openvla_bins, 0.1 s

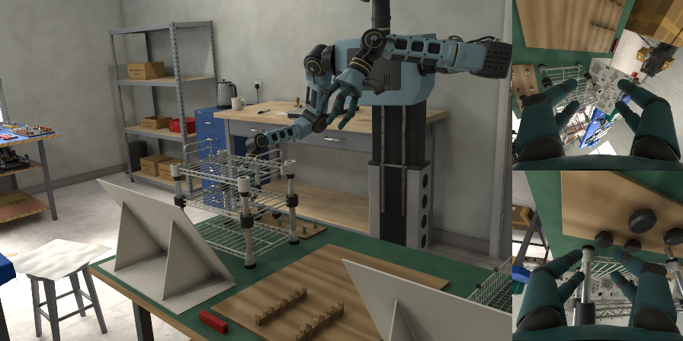R -47 96 1754, -23 91 -35, 90 6 -44, 39, tips 19 -28 131, 19 28 131, -19 28 131, -19 -28 131. L 199 -141 1257, -50 87 -4, -43 -29 -85, 54, tips 18 35 131, 19 -35 131, -19 -35 131, -19 35 131. Base. Camera 627, -7 -96 -26

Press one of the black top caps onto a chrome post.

128 128 128 128 128 128 90 128 128 128 128 128 128 128 128 128 128 128 128 128 128 128 128 128 128 123 128 128 128 128 128 128 128 128 128 128 128 128 128 128 128
